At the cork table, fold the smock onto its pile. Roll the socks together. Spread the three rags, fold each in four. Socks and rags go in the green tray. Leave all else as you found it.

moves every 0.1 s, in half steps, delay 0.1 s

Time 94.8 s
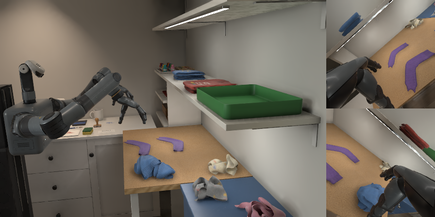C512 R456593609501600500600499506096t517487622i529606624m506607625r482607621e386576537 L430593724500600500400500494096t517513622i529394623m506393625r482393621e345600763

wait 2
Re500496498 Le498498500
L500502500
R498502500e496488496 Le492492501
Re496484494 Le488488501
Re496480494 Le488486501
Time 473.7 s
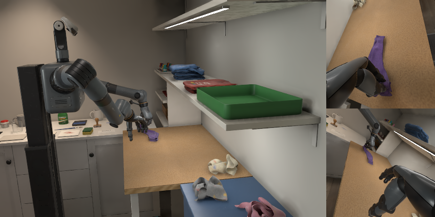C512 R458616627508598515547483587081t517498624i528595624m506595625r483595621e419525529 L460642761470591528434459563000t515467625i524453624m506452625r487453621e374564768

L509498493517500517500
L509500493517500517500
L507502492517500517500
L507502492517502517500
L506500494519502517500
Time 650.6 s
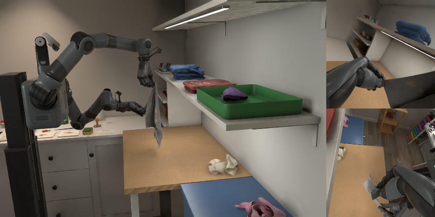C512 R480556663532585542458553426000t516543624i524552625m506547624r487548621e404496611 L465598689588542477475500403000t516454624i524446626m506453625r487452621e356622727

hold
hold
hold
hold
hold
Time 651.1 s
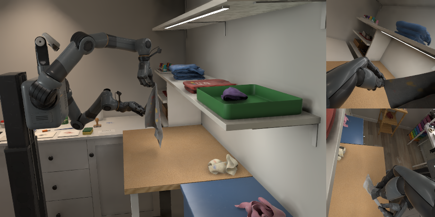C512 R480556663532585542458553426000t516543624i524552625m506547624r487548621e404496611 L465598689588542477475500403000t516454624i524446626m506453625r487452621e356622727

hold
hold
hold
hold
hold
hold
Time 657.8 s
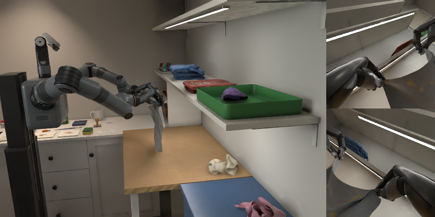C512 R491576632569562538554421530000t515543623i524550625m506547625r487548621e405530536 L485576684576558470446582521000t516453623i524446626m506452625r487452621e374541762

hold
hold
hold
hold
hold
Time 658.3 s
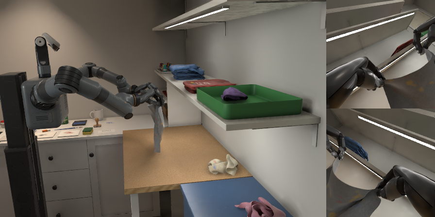C512 R491576632569562538554421530000t515543623i524550625m506547625r487548621e405530536 L485576684576558470446582521000t516453623i524446626m506452625r487452621e374541762

hold
hold
hold
hold
hold
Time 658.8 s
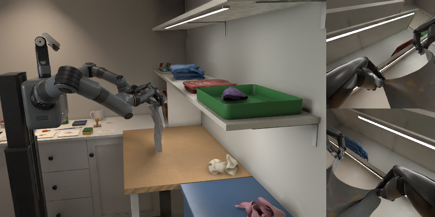C512 R491576632569562538554421530000t515543623i524550625m506547625r487548621e405530536 L485576684576558470446582521000t516453623i524446626m506452625r487452621e374541762

hold
hold
hold
hold
R504502498500502498500 L504500502500496498500
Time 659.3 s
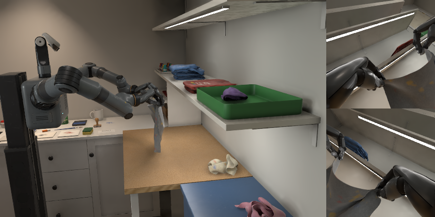C512 R491576632569562538554421530000t515543623i524550625m506547625r487548621e405530536 L485576684576558470446582521000t516453623i524446626m506452625r487452621e374541762

R508502499502504496500 L508500505500492498500e511486493
R516504499502504496500 L514500505500488498500e519470485
R522504499502506494500 L520500505500484498500e527470480
R526506498505508492500 L525504510498480496500e534468474
R530510498505510490500 L529504512498480494500e540460465
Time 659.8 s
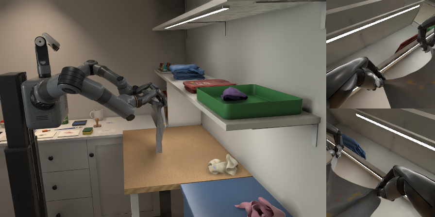C512 R495577631573558536552419526000t515543624i524550625m506547625r487548621e408531538 L489576686580556478446583515000t516453623i524446626m506452625r487452621e378537759

R534510500505510490500 L531504514500482494500e536476470
R534510502505510492500 L531506514500484494500e532498478
R534510502503508492500 L531508514498486494500
R532510502503508492500 L529508512499490492500
R526510502503508492500 L525510510500492494500
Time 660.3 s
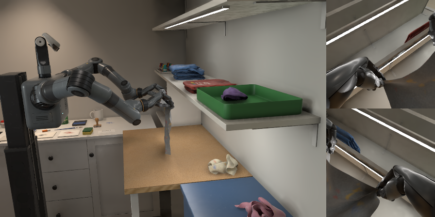C512 R505579631580551531547414518000t515543624i524550625m506547625r487548621e414535543 L498578690586551489450586506000t516453623i524446626m506452625r487452621e387533752

R520508501502506494500 L520510505500494494500
R516506499 L514508505
R510504501500502498500 L510506505
R504502500 L506502502500500498500
hold
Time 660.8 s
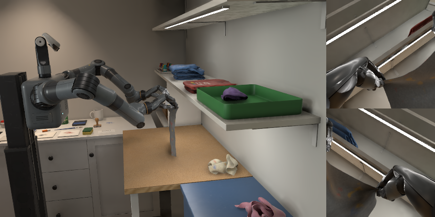C512 R510581632583547529545412515000t515543624i524550625m506547625r487548621e418539547 L503580692588547492453588504000t516453623i524446626m506452625r487452621e391536750

hold
hold
hold
hold
hold
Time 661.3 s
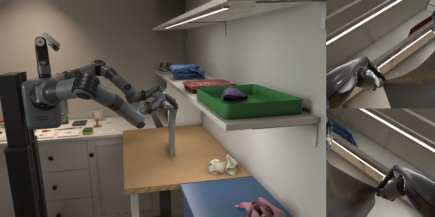C512 R510581631583547528545412515000t515543624i524550625m506547625r487548621e418539547 L503580692588547492453588504000t516453623i524446626m506452625r487452621e391537750

hold
hold
hold
hold
hold
hold
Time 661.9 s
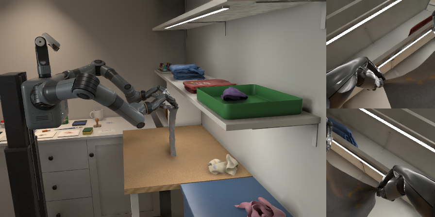C512 R510581631583547528545412515000t515543624i524550625m506547625r487548621e418539547 L503580692588547492453588504000t516453623i524446626m506452625r487452621e391537750

hold
hold
hold
hold
hold
hold
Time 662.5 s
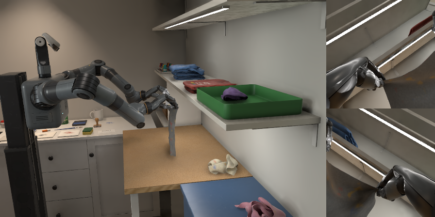C512 R510581631583547528545412515000t515543624i524550625m506547625r487548621e418539547 L503580692588547492453588504000t516453623i524446626m506452625r487452621e391537750

R500508502e505500508 L500506500
R502516502e507502511 L500516500
R502524502 L498528500
R496532500 L496534500
R480536497 L480534497
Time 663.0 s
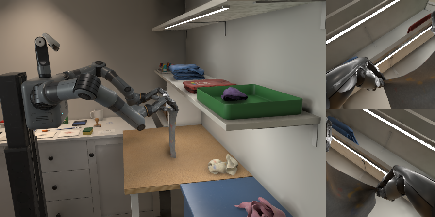C512 R510584632583547528545412515000t515543624i524550625m506547625r487548621e420540549 L503583692588547492453588504000t516453623i524446626m506452625r487452621e392539750

R464534496 L464534494
R454532495e497510492 L454532495
R452530495500500498500e498510496 L452532495
R456534495e498514494 L456534495
R460540495 L460540495498500498500
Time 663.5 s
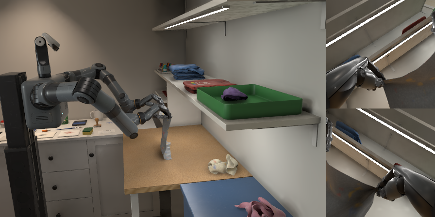C512 R501594631584547528544412515000t515543624i524550625m506547625r487548621e419544547 L493593691588547492453588504000t516453623i524446626m506452625r487452621e391543752

R462538495502500498500 L462538493
R460540495e495538488 L460540493
R458538495 L458538495500500498500
R458538495500500498500 L458540493500500496500e502522500
R460538495500498496500 L460540493e504522498
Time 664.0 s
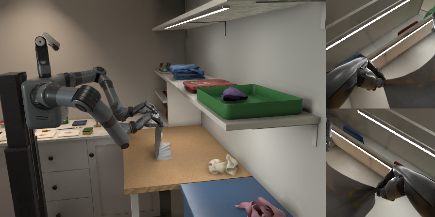C512 R489605629584546529543411514000t515543624i524550625m506547625r487548621e418551545 L481604689589545492455589504000t516453623i524446626m506452625r487452621e390548754

R462542495 L462540495500500498500e502526500
R462540495502500498500 L462540495e502526500
R460540495502502496500 L460542495500500498500
R460540495 L460538493500498496500
R460542497500500498500 L460540495500498496500
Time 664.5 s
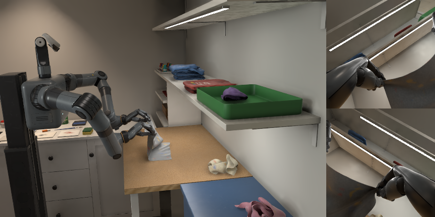C512 R478617628586543529541410514000t515543624i524550625m506547625r487548621e418559545 L470615688590543492457590504000t516453623i524446626m506452625r487452621e390555753

R462542495500502498500e503532512 L462542495498498496500
R462540495502502496500 L462542495
R462540497502502496500e494544506 L460542495500498496500
R460540497500502496500e484552497 L460540493500498496500
R460540495500502496500 L460540493500498496500
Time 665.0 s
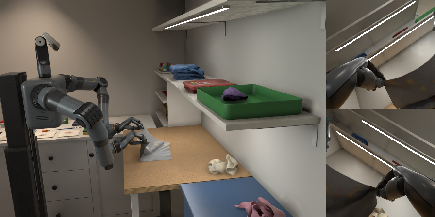C512 R467628627587540528538408512000t515543624i524550625m506547625r487548621e418569547 L460627687592540494460592503000t516453623i524446626m506452625r487452621e391565752

R460540495502502496500e484548501 L460540495500498496500
R460538495502502496500e478550497 L460538495498498494500
R458538495502500496500e478546499 L458538493498500494500
R458536495502500494500e478544501 L456536493500500494500e476550498
R456536495503500492500e472548500 L456536493500500494500e462556503
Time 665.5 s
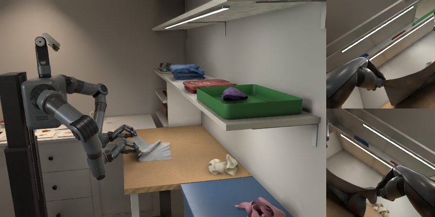C512 R456638625589536527535407510000t515543624i524550625m506547625r487548621e413583546 L449637685593536495465593502000t516453623i524446626m506452625r487452621e390577749

R456534495503500492500e466550498 L454536495499500492500e460556503
R454534495503500492500e464548496 L454534495499500492500e460552499
R452532495503500492500e462544495 L452532495501500492500e458548499
R452528495502500494500e460540495 L452528495501500492500e456544499
R456522495500500494500e462534493 L456522495498500494500e456538501
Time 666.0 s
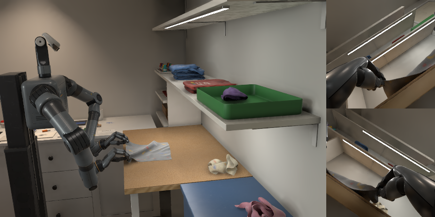C512 R443647624592529528528404508000t515543624i524550625m506547625r487548621e404596546 L436646684596529495471596502000t516453623i524446626m506452625r487452621e379591750

R464516496500500496500e466526494 L464516498498500496500e460530503
R474510498502498498500e472520494 L474512498e468520502
R482508499502498498500e478514497 L480508499500502498500e476514502
R490504499500500498500
L498500500
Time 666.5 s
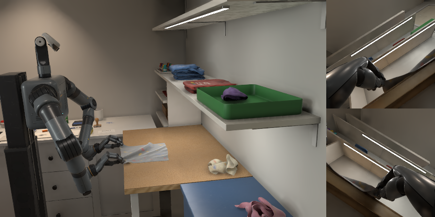C512 R436651623592526528525403507000t515543624i524550625m506547625r487548621e395603544 L428650683596526495474597501000t516453623i524446626m506452625r487452621e369599750

hold
hold
R498500502500498500500 L498500502500498500500
R496502504500496500500 L496502506e484506503
R494502504500496500500 L493502510500498498500e476508504
R494502506500494500500 L491504513500498498500e476506504
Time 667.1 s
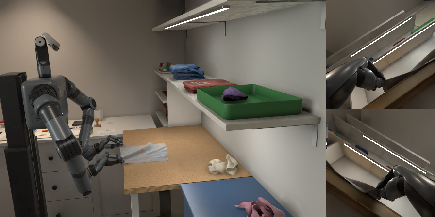C512 R435651624592526529524403508000t515543624i524550625m506547625r487548621e395603544 L428650683597526495474597501000t516453623i524446626m506452625r487452621e367599751

R491504509500492498500 L491504513500498498500e478504504
R491504509500490498500 L491504515500496500500e478504506
R491504509502490500500 L491504515500496500500e478504506
R491504507500492500500 L491504513500496498500e480504505
R494502506 L493502512e488502501
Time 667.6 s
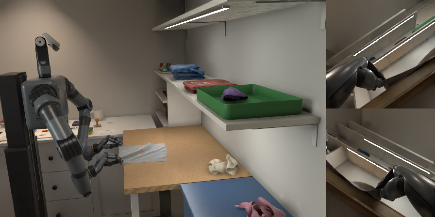C512 R433652626590525536523403509000t515543624i524550625m506547625r487548621e396603545 L426651687597525498475597500000t516453623i524446626m506452625r487452621e361601752

R496502504500496500500 L495502508e494500502
hold
R500500500
hold
hold
R498498500t506530485 L496500500t505471485i498521490m500509494
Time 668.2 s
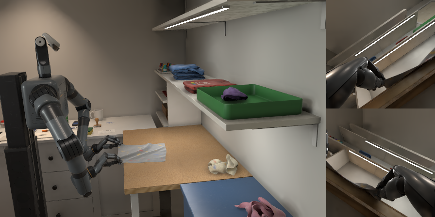C512 R432653627589525539523403510000t515543624i524550625m506547625r487548621e396603545 L425651689597524499476597500000t516453623i524446626m506452625r487452621e359601753

R494498500t504518492i499492496m500501499r499507501 L494500500t503484492i499508497m500499499r499493501
R490498499t502493499i501511500m500518502r498520502 L490498499t501509500i501492500m500484500r498480502
R488498499t502479500i502525500m500529502r497529501 L488498499t501524501i502483500m500473502r497471501
R486498499t501471501i502525500m500522501r498521500 L488498499t501526501i502479499m500479500r498479500
R486498499t501476500i502518499m500511498r499508498 L488498499t501527500i502483498m500487499r499492498e484502503
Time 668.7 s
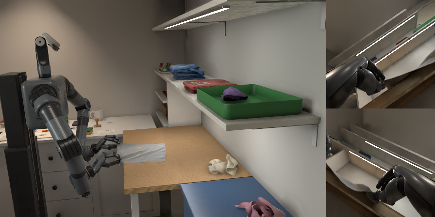C512 R430652627589525539523403510018t516532623i525566625m506568627r485570623e396603545 L423651689597524499476597500015t517466624i525435626m506433626r485430623e358601753

R488500499t500489500i501507499m500505498r500504498 L488498499t500513499i501490499m500493498r500496498e476504502
R488500499i500502500m500504499 L488498499i500497500e480502503
R488498499 L488498499m500497500e488500503
R488498499t500501500 L490498499
R488498497 L490498501
